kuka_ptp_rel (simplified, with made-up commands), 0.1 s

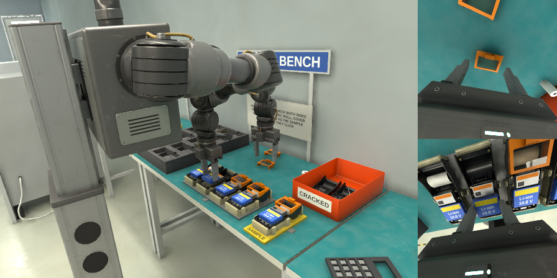R joints 82 -17 -115 99 -69 -11 20, 325 71 63, 0 -1 -100, 10 -99 1, 52. L joints 86 0 -126 56 -57 16 -11, 607 101 49, -1 -1 -100, 29 -96 0, 78. Torso joints 693. Base. Camera -121 -793 553, 44 83 -34, 87 -49 -8

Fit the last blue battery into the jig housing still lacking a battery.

R: GRIP(42.3)
L: PTP_REL {A1 0.03, A2 -0.17, A3 -0.21, A4 -0.26, A5 -0.01, A6 0.17, A7 -0.27}
